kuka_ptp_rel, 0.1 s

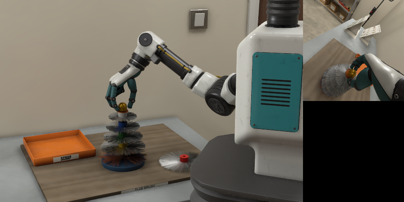R joints 37 39 87 62 -94 -36, 536 -397 980, -1 0 -100, 74 67 -1, 31, tips 14 23 124, 24 70 125, 6 69 125, -10 43 56, -22 42 51. Torso joints 358. Base. Camera -97 1001 1468, 34 -89 -29, -93 -36 0

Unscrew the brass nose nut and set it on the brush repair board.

PTP_REL {A1 -2.51, A2 -1.38, A3 4.05, A4 -8.37, A5 1.49, A6 11.84}
GRIP(32.7)
SET_ring({ring_x 0.0, ring_y 0.0, ring_z 2.0})
SET_little({little_x 0.0, little_y -1.0, little_z 3.0})
